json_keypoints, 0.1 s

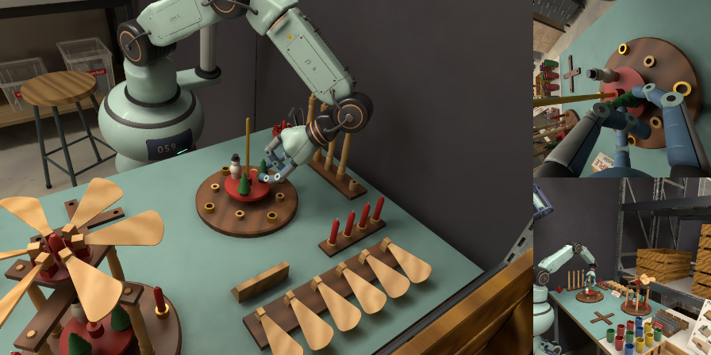R 417 101 898, -51 -53 -68, 48 49 -73, 36, tips 0 29 102, 22 13 147, -22 12 147. Base. Camera 1016 -296 1432, -65 44 -62, 54 84 4
{"arm": {"points": [477.2, 164.1, 980.5, 403.0, 87.2, 918.9, 430.1, 114.7, 877.8], "thumb": [0.0, 28.5, 102.3], "index": [21.8, 12.5, 146.8], "middle": [-21.6, 12.4, 146.9]}, "base": [0.0, 0.0, 0.000]}

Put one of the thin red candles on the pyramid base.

{"arm": {"points": [483.5, 171.4, 1002.3, 409.4, 94.6, 940.7, 436.6, 122.1, 899.5], "thumb": [0.0, 28.2, 101.9], "index": [22.0, 12.6, 146.5], "middle": [-21.2, 12.4, 147.0]}, "base": [-0.2, 0.1, 0.000]}
